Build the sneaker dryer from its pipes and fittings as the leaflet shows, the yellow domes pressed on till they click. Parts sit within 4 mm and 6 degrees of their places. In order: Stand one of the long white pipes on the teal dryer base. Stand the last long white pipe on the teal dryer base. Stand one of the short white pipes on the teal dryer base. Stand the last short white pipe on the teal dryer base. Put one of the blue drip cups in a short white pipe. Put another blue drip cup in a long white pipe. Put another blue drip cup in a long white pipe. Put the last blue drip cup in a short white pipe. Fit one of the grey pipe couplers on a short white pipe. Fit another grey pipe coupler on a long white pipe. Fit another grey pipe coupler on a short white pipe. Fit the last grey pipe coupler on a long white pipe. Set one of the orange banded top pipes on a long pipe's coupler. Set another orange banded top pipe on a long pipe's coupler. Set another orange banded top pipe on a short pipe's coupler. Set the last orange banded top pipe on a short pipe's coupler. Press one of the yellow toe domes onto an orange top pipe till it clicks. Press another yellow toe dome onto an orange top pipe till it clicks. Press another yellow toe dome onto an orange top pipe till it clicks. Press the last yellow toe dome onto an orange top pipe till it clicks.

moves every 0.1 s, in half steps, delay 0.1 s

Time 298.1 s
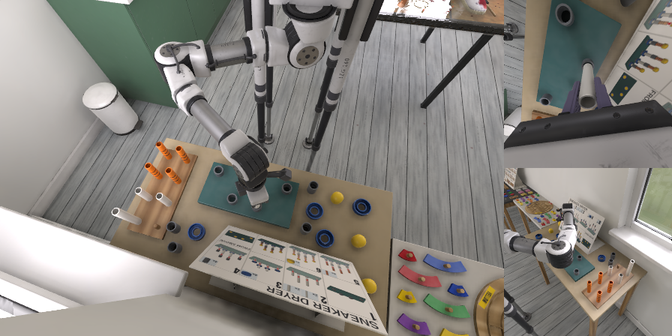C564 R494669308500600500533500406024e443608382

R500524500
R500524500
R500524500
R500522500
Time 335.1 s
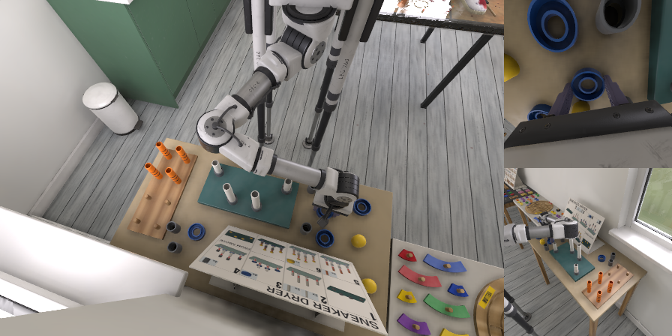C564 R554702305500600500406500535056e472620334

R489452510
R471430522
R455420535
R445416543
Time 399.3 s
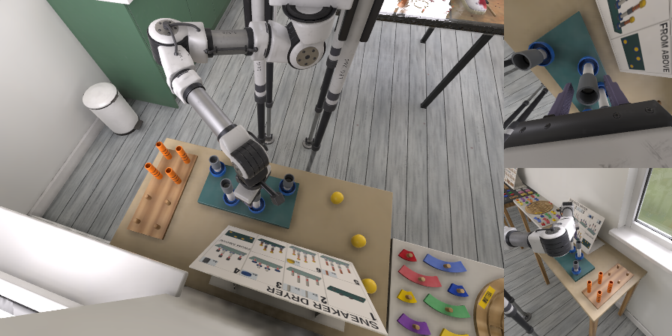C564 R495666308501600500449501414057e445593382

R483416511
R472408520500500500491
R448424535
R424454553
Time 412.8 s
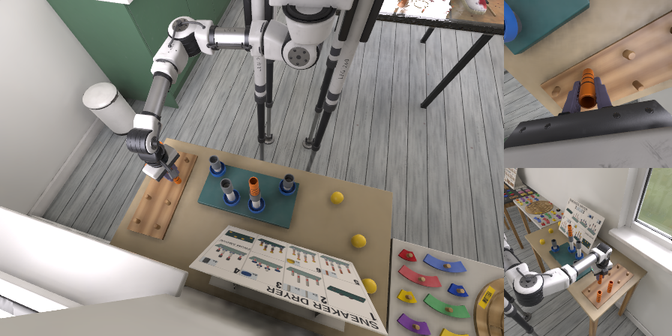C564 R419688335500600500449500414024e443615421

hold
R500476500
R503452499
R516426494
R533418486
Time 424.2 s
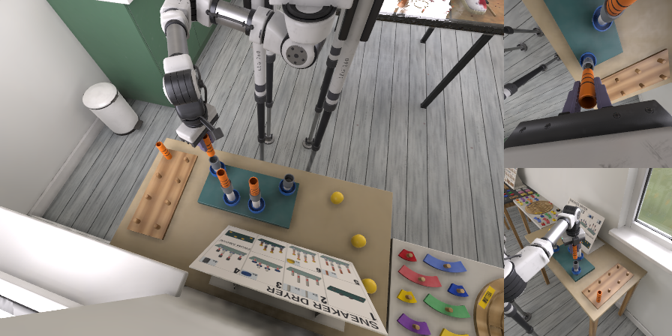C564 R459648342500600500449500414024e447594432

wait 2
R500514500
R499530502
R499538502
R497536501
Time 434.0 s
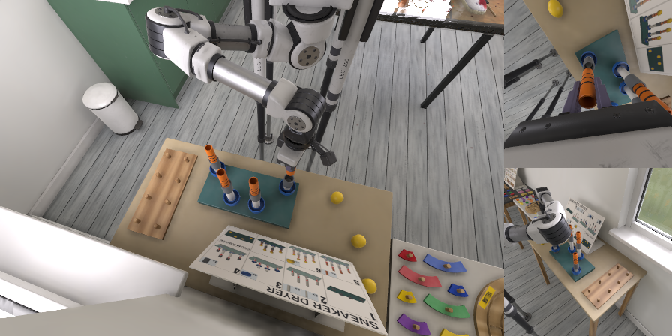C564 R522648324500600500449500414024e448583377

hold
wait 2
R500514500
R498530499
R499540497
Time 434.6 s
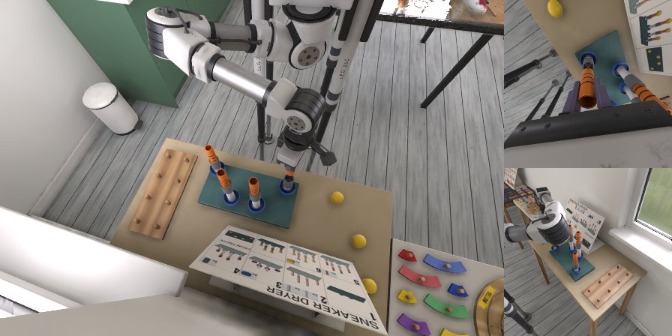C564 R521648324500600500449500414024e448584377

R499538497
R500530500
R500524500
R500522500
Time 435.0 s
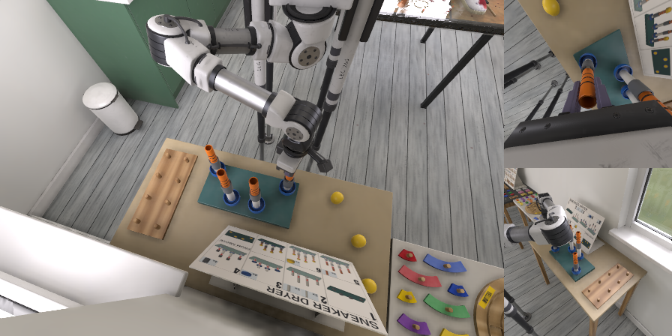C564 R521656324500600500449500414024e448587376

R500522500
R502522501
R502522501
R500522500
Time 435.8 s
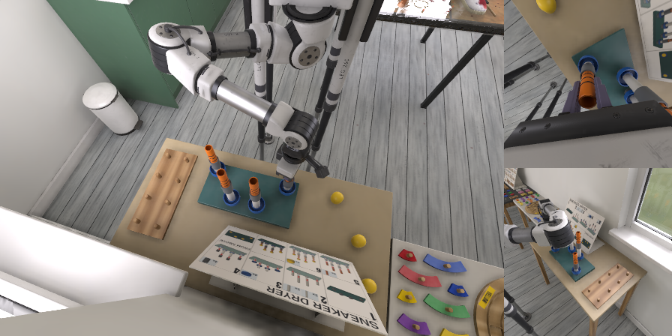C564 R521664324500600500449500414024e448590374

R500504500500500500523
R500502500
hold
hold
hold
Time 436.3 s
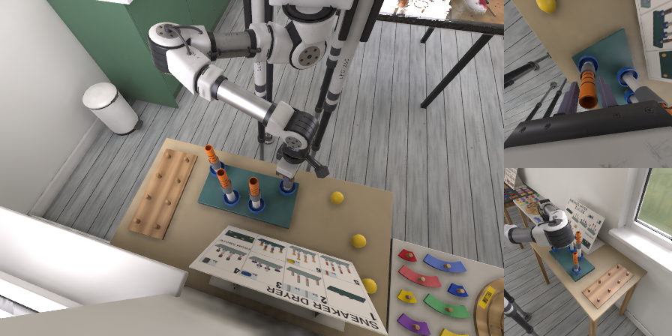C564 R521664324500600500449500414042e448590374

hold
hold
hold
R500474500
R500446500
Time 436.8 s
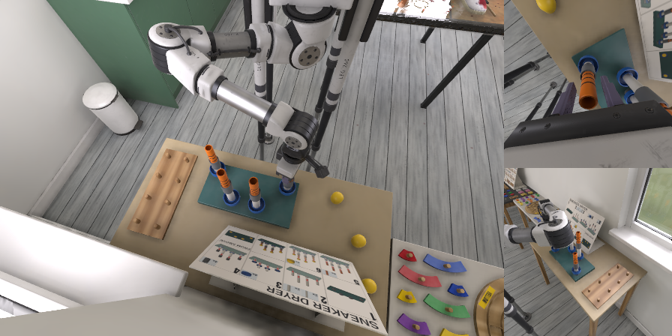C564 R521662324500600500449500414047e448589374

R501418498
R508408498500502500500
R535422494500504500500
R564454490500506500516e528482439
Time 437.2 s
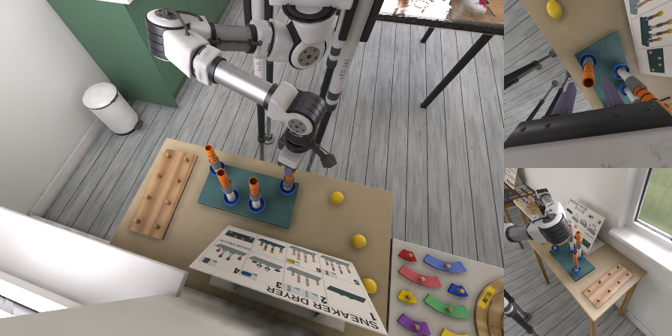C564 R522647324500600500448500414047e449584377

R578508487500508500500e533504414
R575554487501508498500
R570582488501508498500
R569588490500508500500
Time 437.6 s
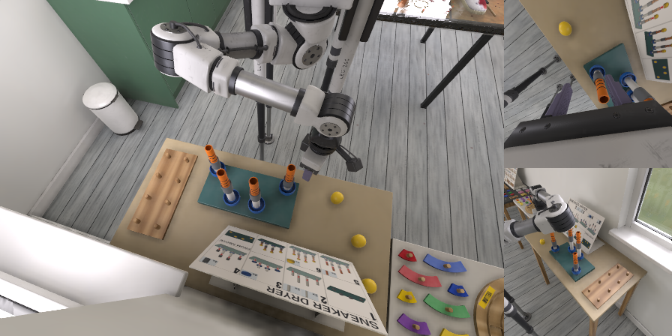C564 R537651321500600500444500417063e455582362

R567588489500508500500
R567586489498508499500
R565586488498508499500
R566586491498506499500
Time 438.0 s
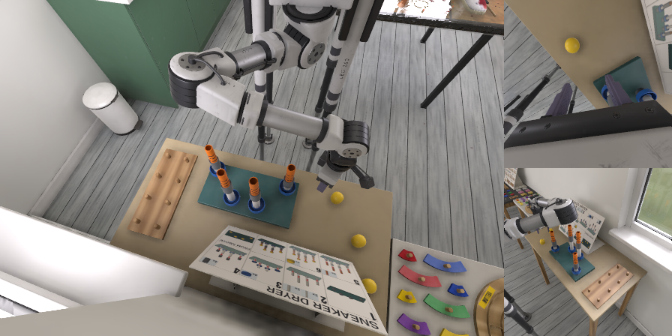C564 R552671319500600500439500421063e468590341

R564584490500506500500
R559578491500506500500
R546562492498506499500
R532542495
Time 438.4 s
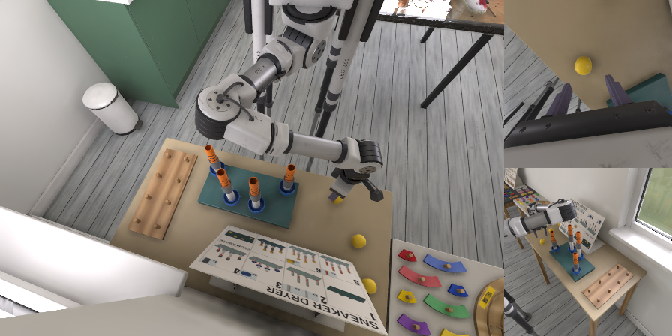C564 R563685317499600500436500423063e477597331

R516520498
R506506499
hold
hold
hold
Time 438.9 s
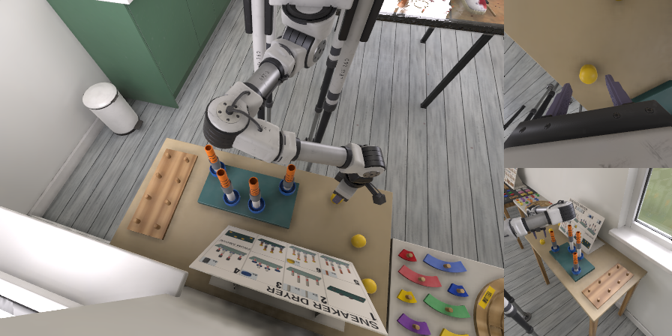C564 R566689317500600500435500424063e481601327

hold
R500522500
R500542500
R499554502
R498548499500500500479
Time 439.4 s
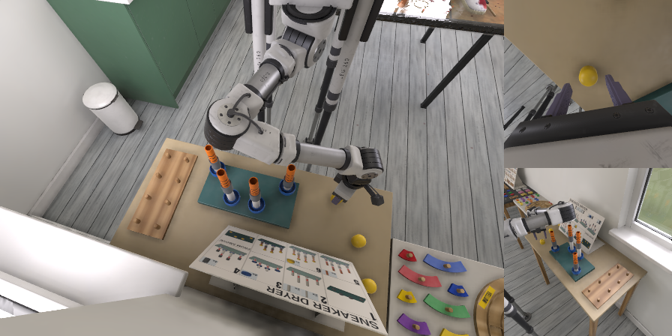C564 R566694317500600500435500424063e482605326

R498540499
R500530500
R502516501
hold
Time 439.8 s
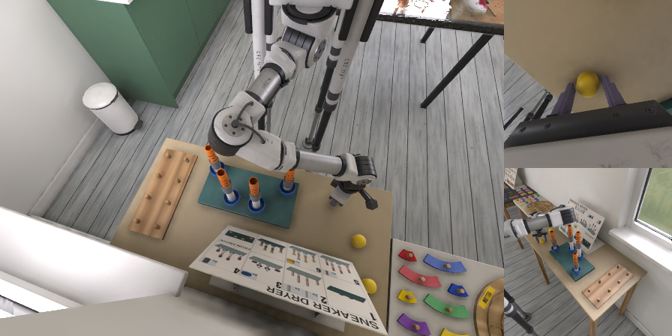C564 R566701317500600500435500424043e483608325

hold
R498500499500500500483
hold
hold
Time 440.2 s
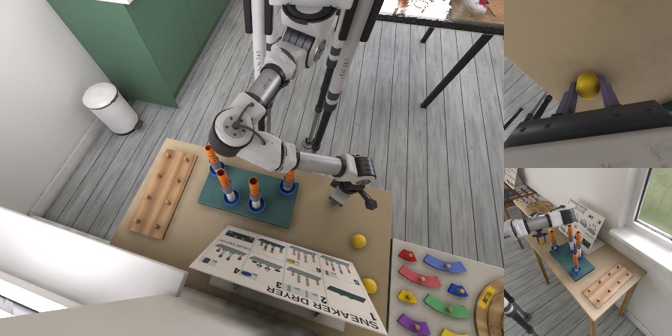C564 R566702317500600500435500424038e483609325

hold
R496474502
R491446503
R471420507
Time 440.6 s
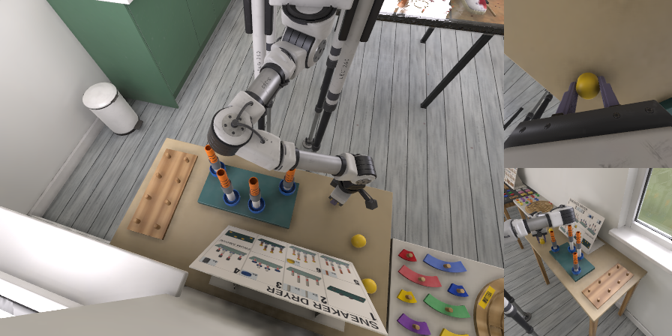C564 R565699317500600500435500424038e482608326

R453412510
R442406512
R438404514e438442569
R438404514
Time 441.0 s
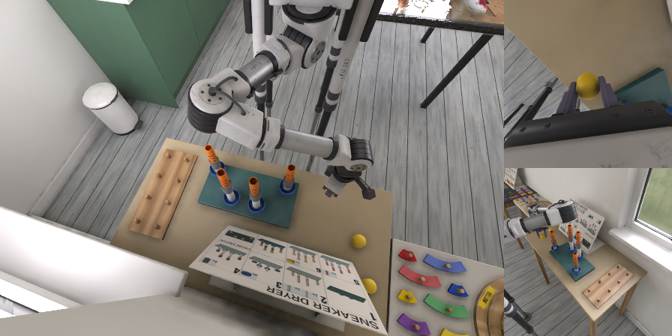C564 R555679319500600499435500424038e470593338

R438404514
R439404513
R438404514
R436406513e455474587
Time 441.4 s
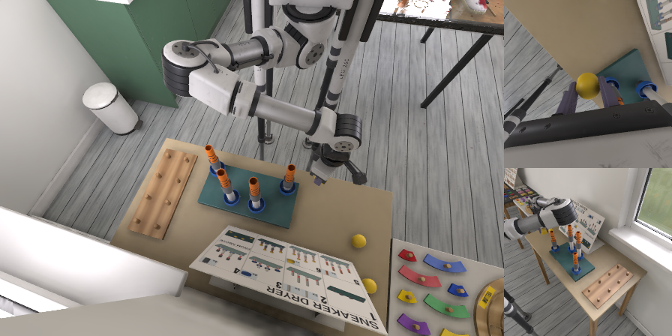C564 R544662321500600499435500424038e462585350

R434410514e452510581
R425428516e451528582
R417452517e455526587
R425476516502502501500
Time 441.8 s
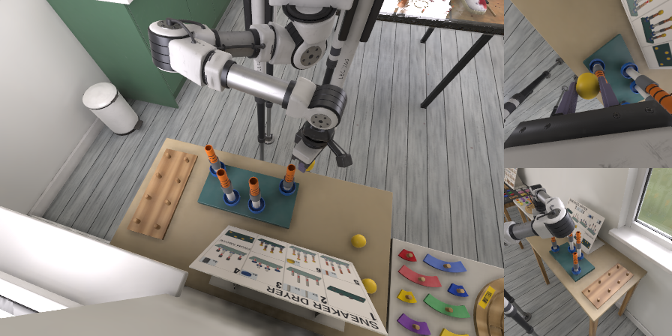C564 R529645325500600499435500424038e452584368

R445492512
R472500506
hold
R500500500
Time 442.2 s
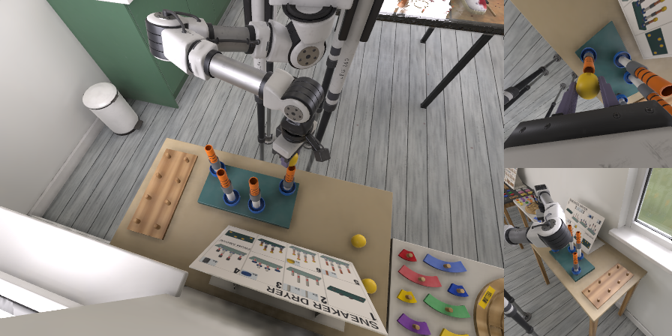C564 R520643327500600500435500424038e447587380

hold
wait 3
R503508492
R506516487
R507518486
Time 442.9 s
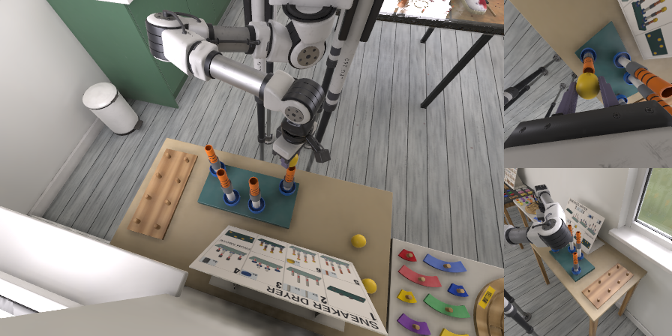C564 R520645325500600500435500424038e447587378

R506518487
R503520492
R502522497
R500522500
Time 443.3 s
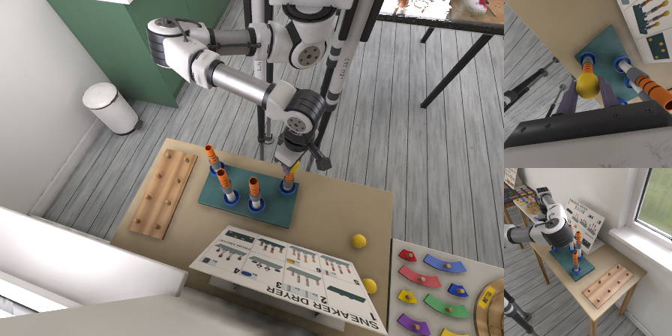C564 R521649324500600500435500424038e447588376

R500522500
R499524502
R500522500
R500514500
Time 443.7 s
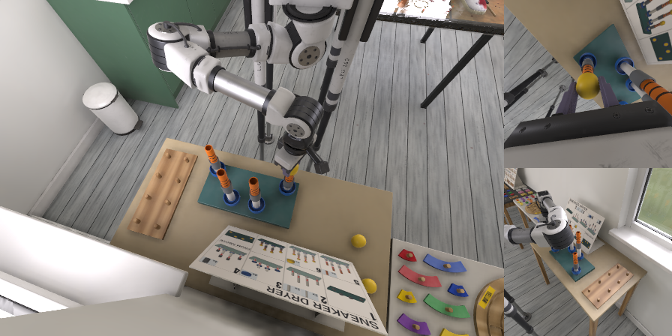C564 R521653324500600500435500424038e447590375

hold
hold
R500504500500500500524
R500502500
hold
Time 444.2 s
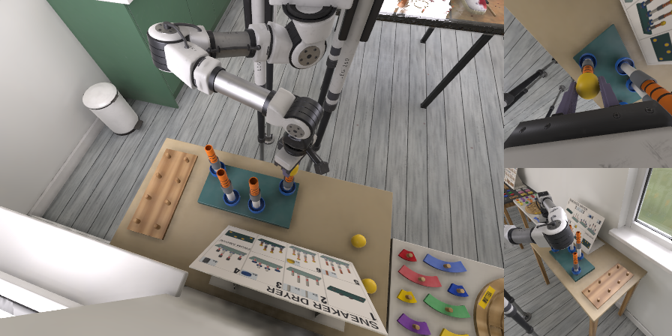C564 R521653324500600500435500424045e447590375

R500500500
hold
hold
hold
hold
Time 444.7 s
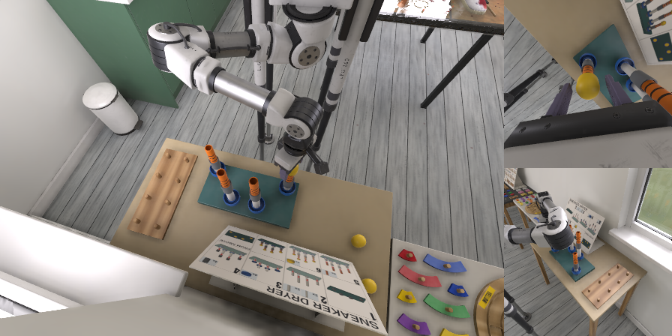C564 R521653324500600500435500424062e447590375

hold
R504476498
R510452492
R525440480500502500500
R541450467500504500500
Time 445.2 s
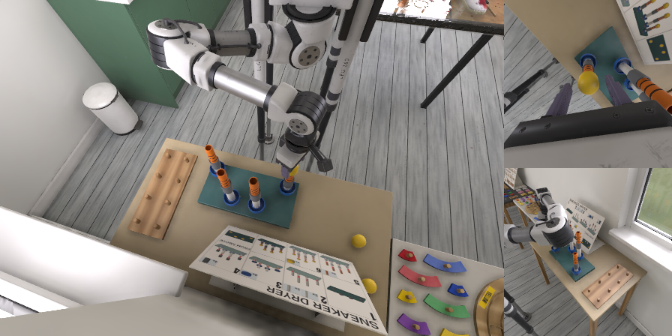C564 R523647323500600500435500424062e448588375

R556490455502506501500
R565532449502506501500
R568560447500506500500
R569566445498506499500
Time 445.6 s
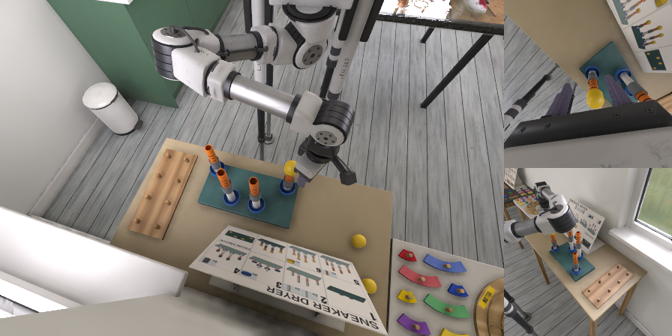C564 R534647314499600501432500427062e455584361

R568566447498506499500
R568566447498506499500
R568566447498506499500
R568568447498506499500
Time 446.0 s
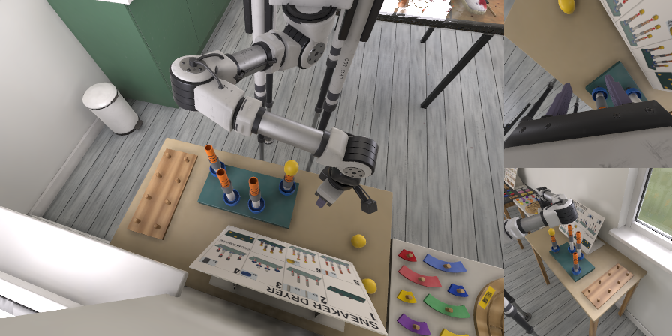C564 R548660303500600500429500430062e466588343

R567568446500506500500
R568566444498506499500
R568566444498506499500
R568566447498506499500
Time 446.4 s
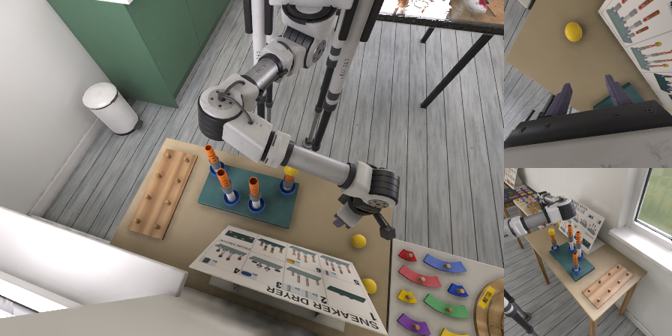C564 R562674292500600500426500433062e479596329

R565564449
R560560453498504499500
R547546464498504499500
R534532474498504499500
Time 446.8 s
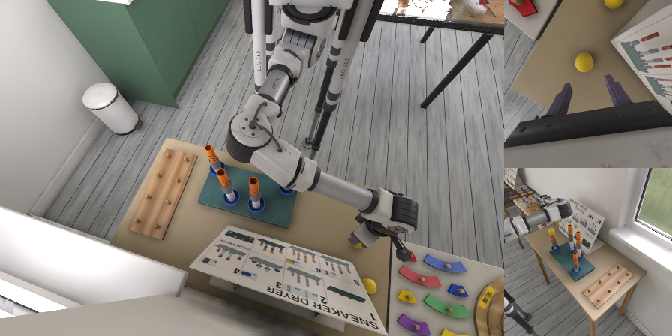C564 R575686282500600501423500436062e493605320

R517516485
hold
R498500499500500500500
R497500501
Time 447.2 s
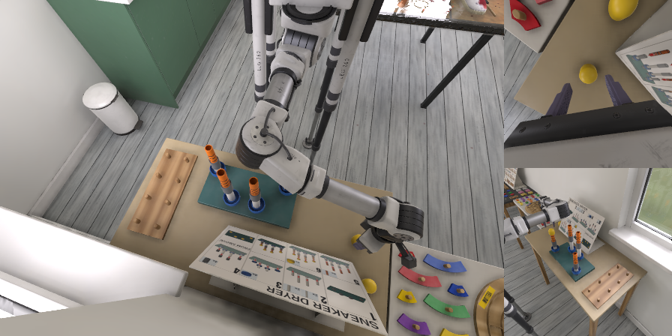C564 R578689280500600500423500437062e499608318

hold
hold
hold
R500522500
R500542500
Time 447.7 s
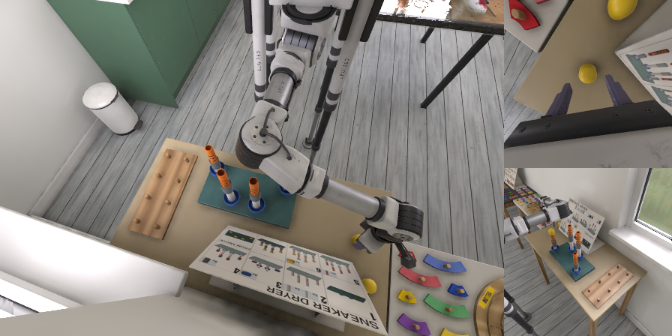C564 R578689280500600500423500437062e498608318

R501554498
R501548498500500500479
R500540500
R500528500
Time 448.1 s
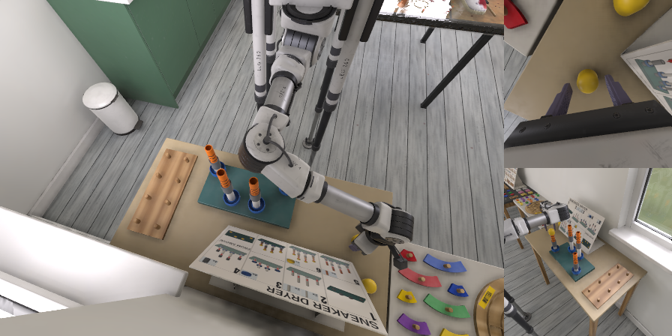C564 R578699280500600501423500437062e500613317

R500516500
hold
hold
R500500500500500500484
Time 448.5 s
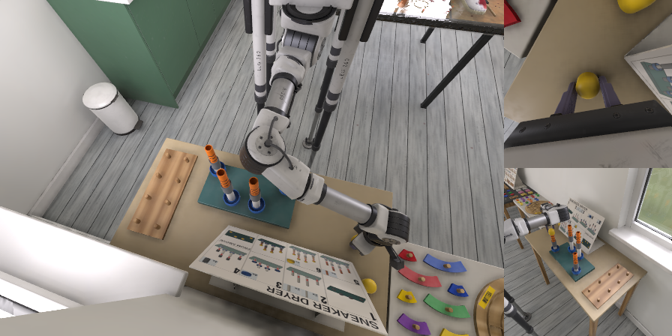C564 R578702280500600501423500437041e500615317

hold
hold
hold
R494474501
R485448505
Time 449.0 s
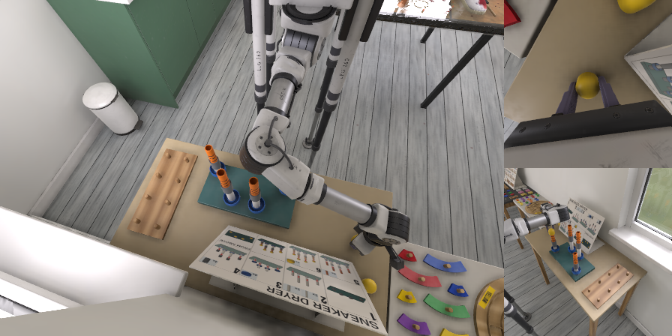C564 R578702280500600501423500437038e500615317

R458428513
R434424524e428460534
R418422530500500500500e415456545
R415424531
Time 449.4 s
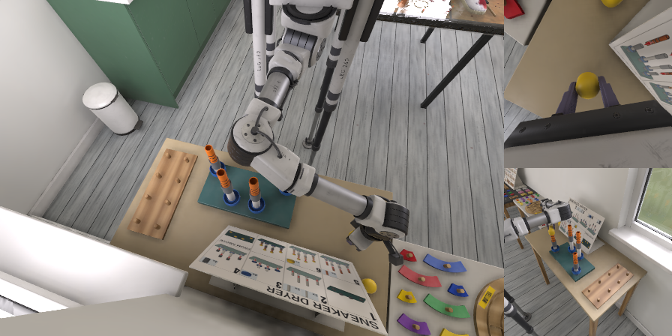C564 R570690282500600500423500437038e491607321

R414424529
R415424531
R415422531
R415422531
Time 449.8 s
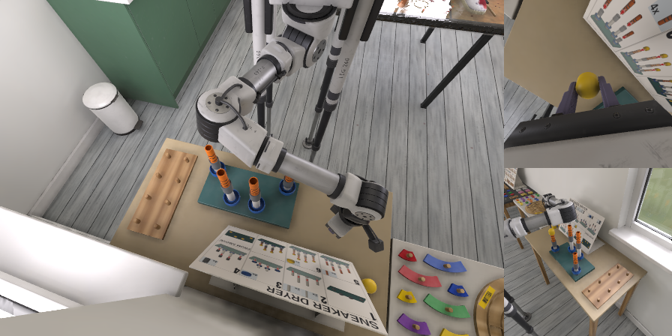C564 R551672289500600499423500436038e472595335

R415424531
R415424531
R416424529
R416424529
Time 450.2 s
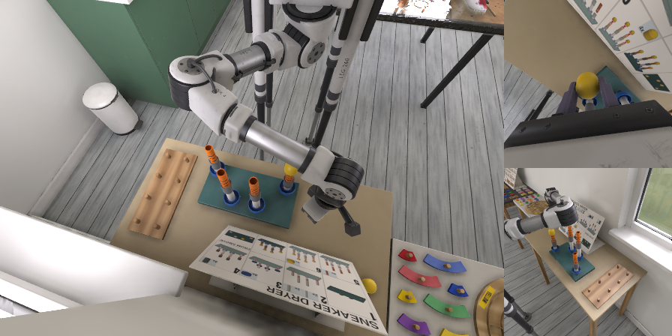C564 R534657295500600500423500436038e460587351

R414424529
R414424529
R414424529
R415426531
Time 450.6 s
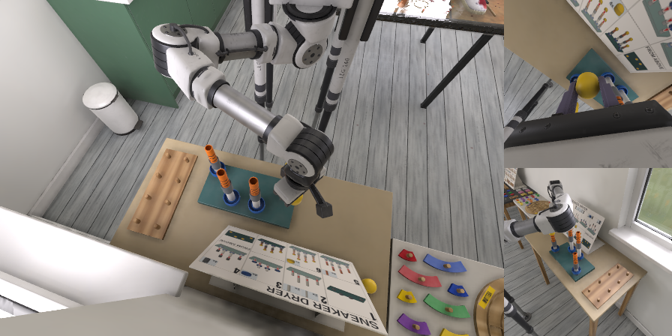C564 R517641301500600500423500436038e452581368

R409438533e475494582
R400454535e475508582
R394476538e476516584
R391492539
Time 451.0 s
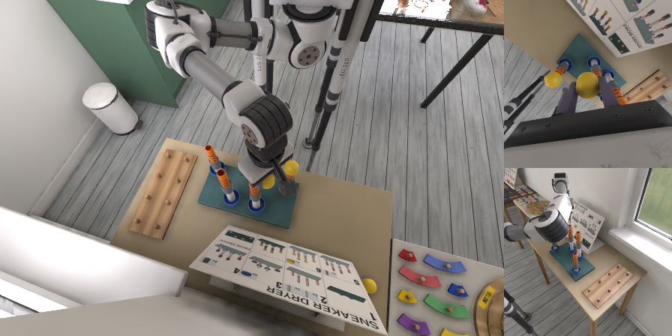C564 R498630308500600500423500436038e447582385

R393500540
R398502536
R419500528
R444500520
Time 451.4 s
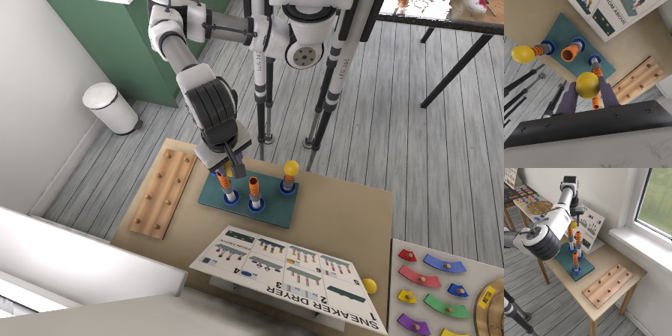C564 R479629314500600500423500436038e445585398

R472500510
hold
hold
hold
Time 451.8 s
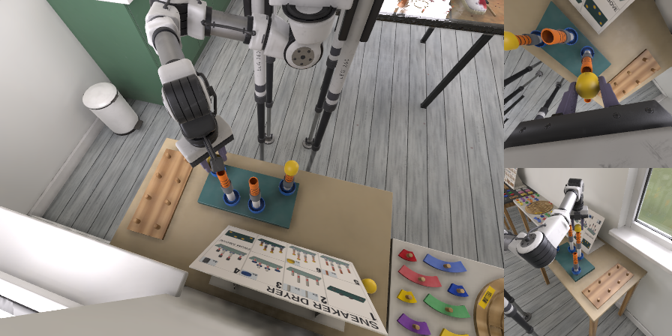C564 R471630317500600500423500436038e444586402

R500500500
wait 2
R503508495
R509514489
R510518488
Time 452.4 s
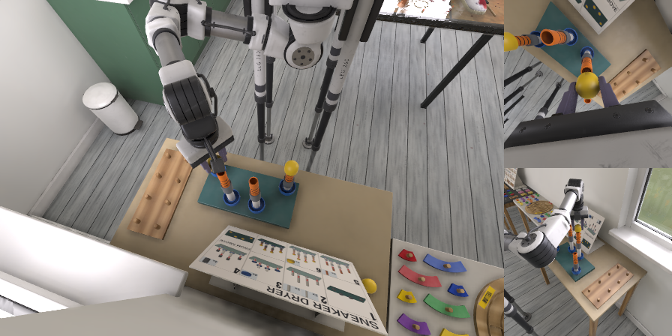C564 R472631317500600500423500436038e444586402

R509518489
R504520493
R501522498
R500522500
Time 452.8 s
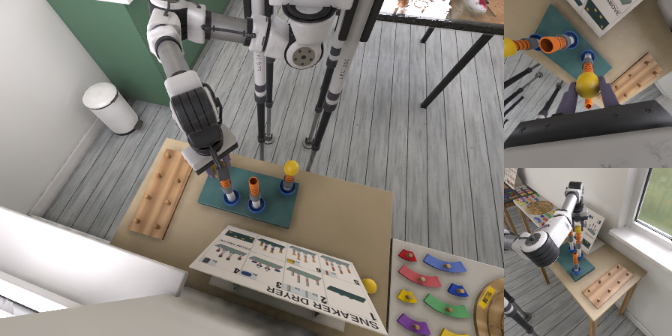C564 R473634315500600500423500436038e444588400

R500522500
R500522500
R500522500
R500514500
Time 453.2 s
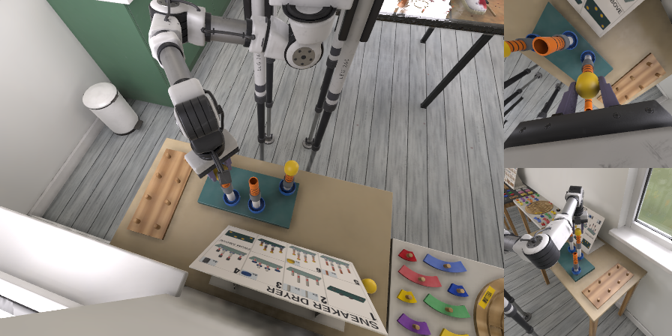C564 R473639315500600500423500436038e443590400

hold
hold
R500504500500500500524
R500502500
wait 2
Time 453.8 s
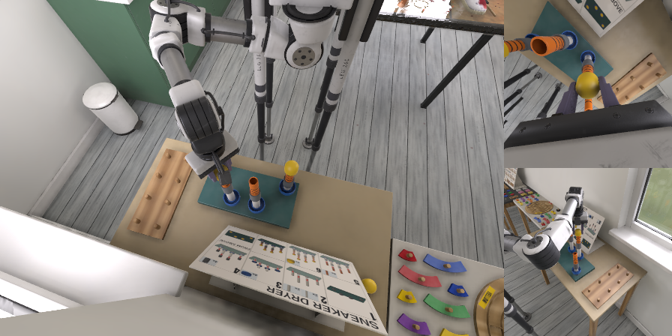C564 R473640315500600500423500436051e443590400

hold
R500498500
hold
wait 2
R503474499500502500500
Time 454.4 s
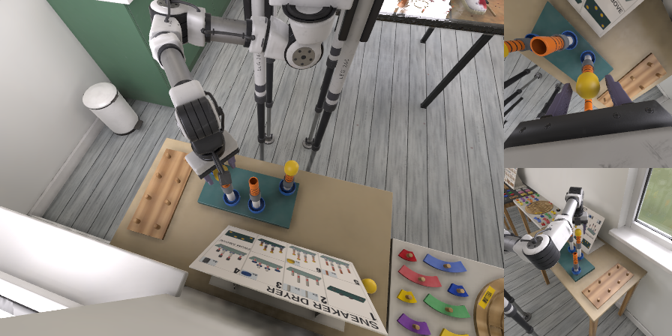C564 R473640315500600500423500436062e443590400

R508446496
R518418488498506499500
R531414478495510497500
R557442461492520495500
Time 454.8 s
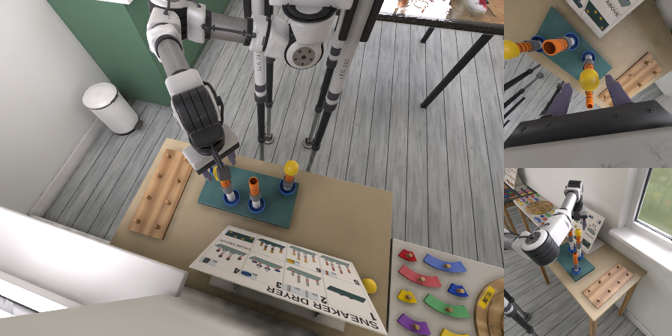C564 R475630314500600500422500438062e444586398

R579480444490526493500
R592514436488530492500
R593530434488532492500
R592536436486532493500
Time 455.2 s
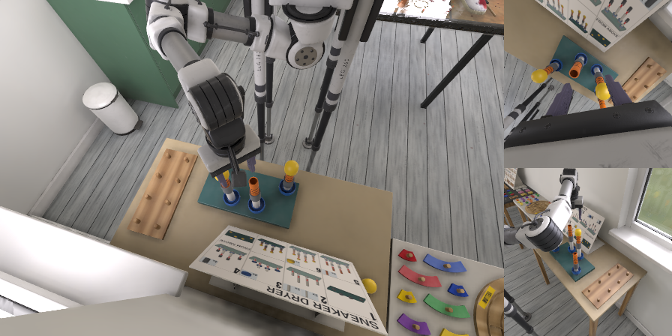C564 R491625302504600492411500454062e448580385

R592534436484532495500
R592534436484530495500e516522422
R592536436484530495500e520528415
R592538433483532496500e530516414
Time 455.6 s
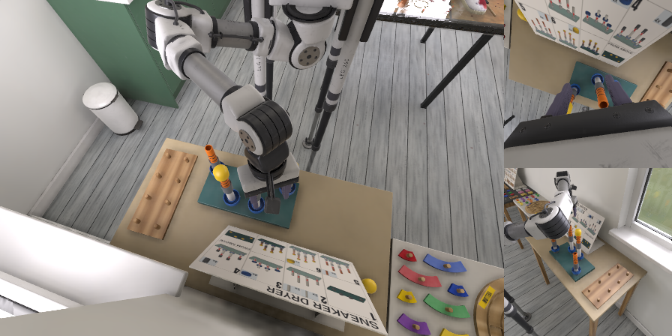C564 R507630291505598482404500472062e451580374

R589536434484532499500
R589534437484530499500
R589534437484530499500
R588534436484532499500e562512409
